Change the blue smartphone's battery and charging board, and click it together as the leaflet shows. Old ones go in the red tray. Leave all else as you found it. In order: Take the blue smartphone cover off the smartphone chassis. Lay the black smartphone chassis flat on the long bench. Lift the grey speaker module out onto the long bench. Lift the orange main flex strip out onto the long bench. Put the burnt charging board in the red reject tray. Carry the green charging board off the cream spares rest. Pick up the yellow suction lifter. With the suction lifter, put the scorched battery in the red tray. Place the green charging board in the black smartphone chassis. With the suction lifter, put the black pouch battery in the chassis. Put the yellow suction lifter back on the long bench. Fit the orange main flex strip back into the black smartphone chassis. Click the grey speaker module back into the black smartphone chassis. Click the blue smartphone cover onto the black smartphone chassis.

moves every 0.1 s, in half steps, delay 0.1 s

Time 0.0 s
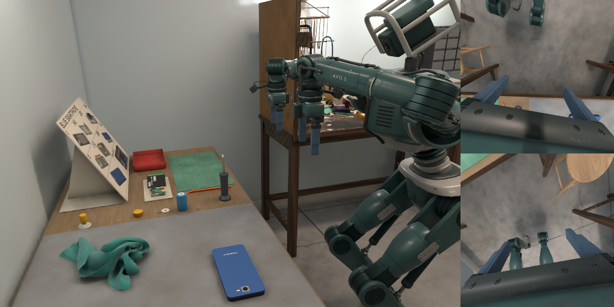C519 R539586571499600500494500600110e572543638 L551578482500600501507500400110e598535424

hold
E505509
E515530
E525549
E527553
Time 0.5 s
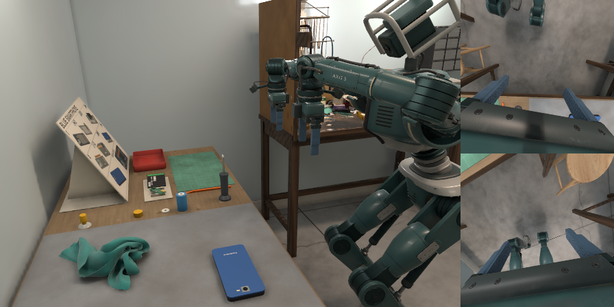C519 R539586571499600500494500600110e572543638 L551578482500600501507500400110e598535424

E519537
hold
hold
hold
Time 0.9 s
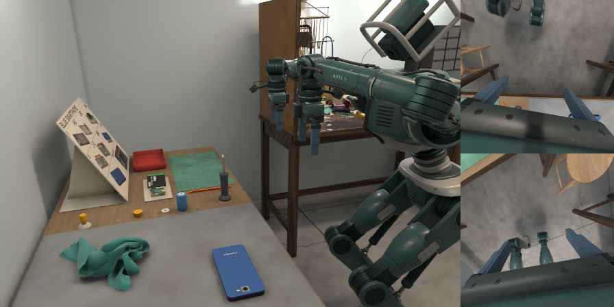C519 R539586571499600500494500600110e572543638 L551578482500600500507500400110e598535424

hold
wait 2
L500484500
L500468500
L500464500
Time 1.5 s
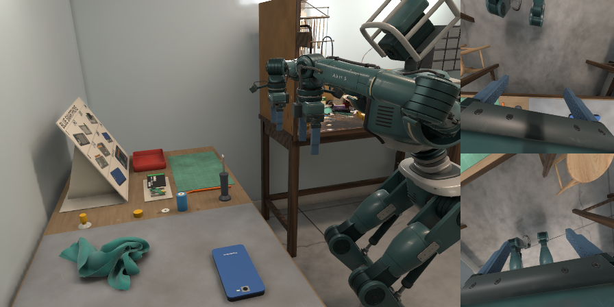C519 R539586571499600500494500600110e572543638 L551578482500600500507500400110e598535424

L500470500
L500484500
hold
hold
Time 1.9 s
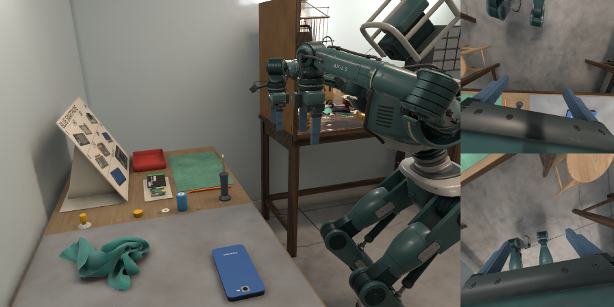C519 R539586571499600500494500600110e572543638 L551571482500600500506500400110e598533425

hold
B505499502
B515497504
B526494507
B535492510
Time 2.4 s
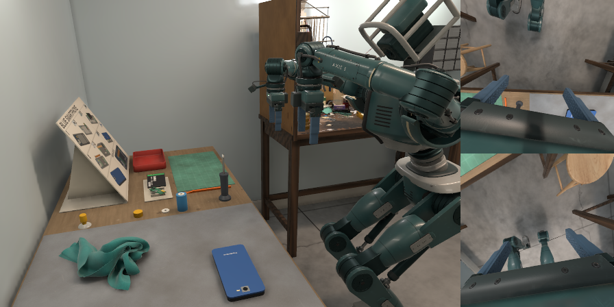C519 R538585571499600500494500600110e568543638 L550570482500600500507500400110e596533425

B543491512
B550490514
B557488516
B561487518
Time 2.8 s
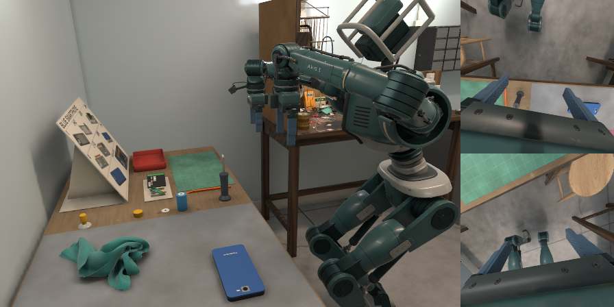C519 R517586569499600500490500599110e546543638 L532571480500600500511500401110e581533426

B563487518
L500500500 B564487518
B563487518
B561487518
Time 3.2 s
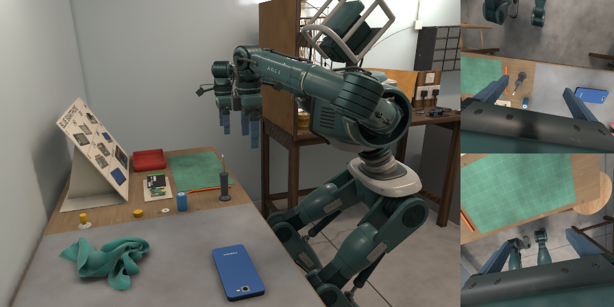C519 R487586566499600500484500599110e512543635 L507571477500600501516500401110e559533426

B556488516
B550489514
B543491512
B534493510
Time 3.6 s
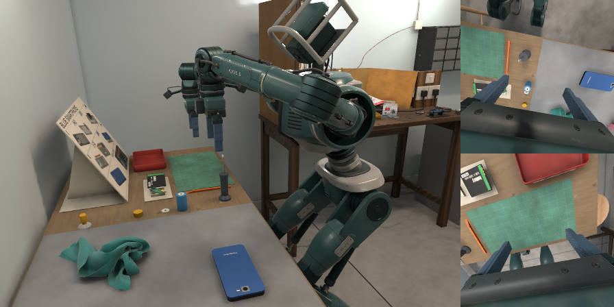C519 R460586561500600500479500598110e482543631 L484571474500600501521500402110e539533425

B525495508
B515497505
B506498502
B503494500
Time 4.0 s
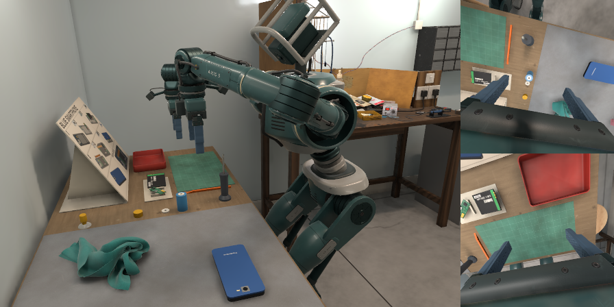C519 R447586557500600500477500597110e468543629 L474571471500600501524500403110e530533423

B507486499
B511478499
B513475500
B513477500
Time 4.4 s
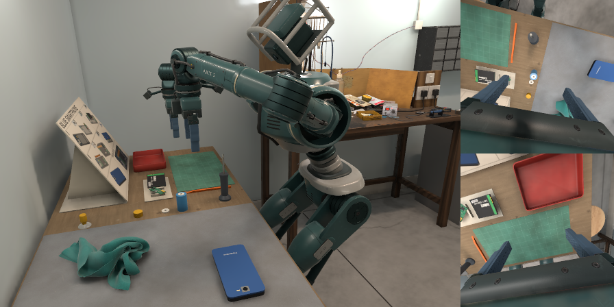C519 R443586562499600500477500597110e464543634 L470571476500600501524501403110e526533428

B510483500
B505492500
hold
hold
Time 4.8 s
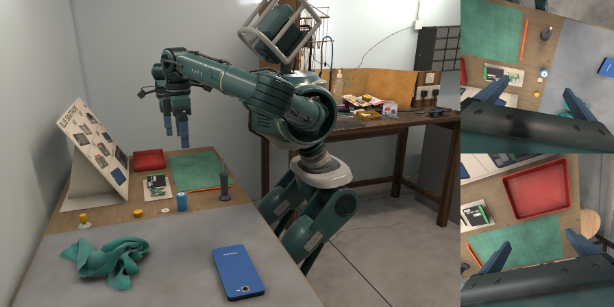C519 R437586569500600500477500597110e458543640 L464571483500600500524500403110e520533435

hold
hold
hold
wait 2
L496500500501500503500
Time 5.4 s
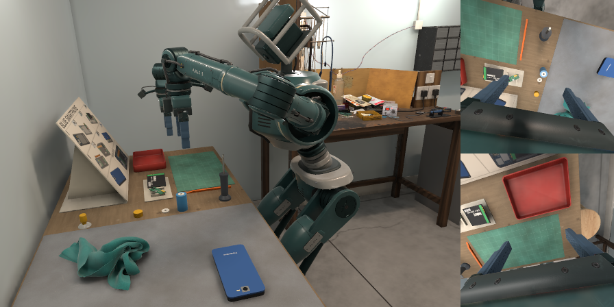C519 R438586568499600500477500597110e458543640 L464571482500600501524500403110e520533434

L489502500502502507500
L481504499500504511500
L472504500501506515500
L463502501503510520500
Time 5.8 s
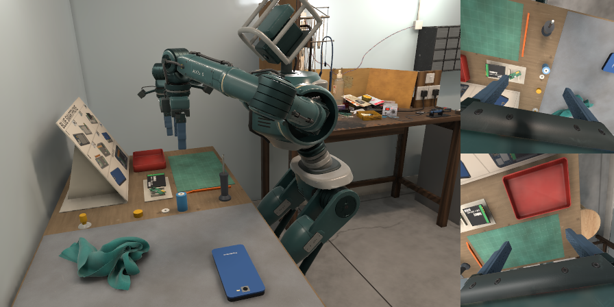C519 R438586568499600500477500597110e458543640 L462571482496600501522502402110e520533434

L455500501503512527500
L449498500503514533500
L441494499501516537500
L435486497499518542500
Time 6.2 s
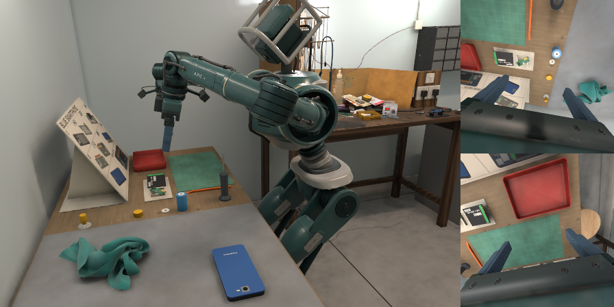C519 R438586568499600500477500597110e458543640 L451571483473596506510509401110e521536433

L430478498495522547500
L430468498494524551500
L430458498490526556500
L432446499484530560500
